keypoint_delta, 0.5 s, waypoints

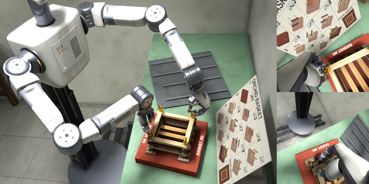R -90 1025 788, 17 89 -43, -20 45 87, 23, tips 15 28 124, 24 65 126, 6 66 125, -10 40 66, -22 39 59. L 125 1022 872, -44 88 15, -87 -46 16, 13, tips 14 -31 125, 24 -63 126, 6 -56 125, -9 -41 61, -22 -41 55. Base. Camera 1198, -9 70 71, 99 12 0

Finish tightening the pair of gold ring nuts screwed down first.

R504500492504489480495510519t494477501i500500500m500500500r500500500l500500500 L487478546511495375509504435t501503500i500496500m500493500r500500501l500500501 B500500500
